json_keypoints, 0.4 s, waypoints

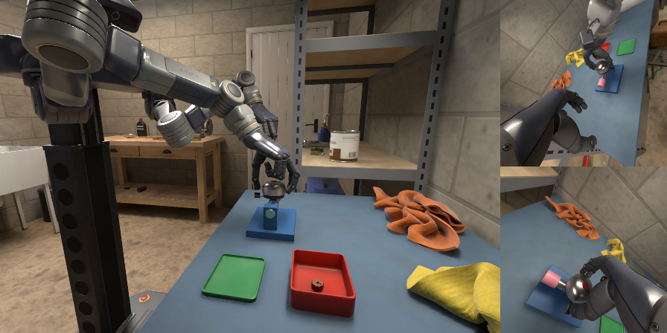R 583 -142 108, -1 -1 -100, 100 -7 0, 63, tips 15 8 125, 24 86 126, 6 86 126, -10 40 66, -21 39 58. L 521 79 183, 0 0 -100, -71 70 0, 55, tips 15 -12 124, 24 -82 125, 6 -82 126, -10 -40 66, -21 -39 59. Base. Camera 637 -707 279, -19 96 -21, 98 19 -1
{"right": {"points": [583.4, -140.9, 228.1, 541.4, -139.3, 108.3, 624.2, -144.8, 107.9], "thumb": [15.3, 7.8, 124.7], "index": [24.3, 85.7, 125.7], "middle": [6.4, 85.7, 125.6], "ring": [-9.9, 40.3, 65.8], "little": [-21.5, 39.5, 57.7]}, "left": {"points": [520.3, 78.7, 302.7, 494.0, 105.5, 182.8, 547.4, 52.9, 182.7], "thumb": [14.9, -11.8, 124.5], "index": [23.6, -81.5, 125.4], "middle": [6.1, -82.0, 125.7], "ring": [-9.7, -39.9, 65.7], "little": [-21.0, -38.9, 59.3]}, "base": [0.0, 0.0, 0.000]}

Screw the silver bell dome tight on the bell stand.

{"right": {"points": [583.5, -141.5, 228.4, 548.6, -164.3, 108.5, 618.1, -119.5, 108.3], "thumb": [15.0, 7.7, 124.7], "index": [24.2, 86.6, 125.7], "middle": [6.4, 85.6, 125.6], "ring": [-9.9, 40.4, 65.9], "little": [-21.7, 39.6, 58.7]}, "left": {"points": [520.5, 78.5, 302.6, 494.1, 105.5, 182.6, 547.6, 52.8, 182.5], "index": [23.5, -81.7, 125.4], "middle": [6.1, -82.1, 125.7], "ring": [-9.8, -39.9, 65.7], "little": [-20.7, -38.8, 59.2]}, "base": [-0.1, 0.1, 0.000]}
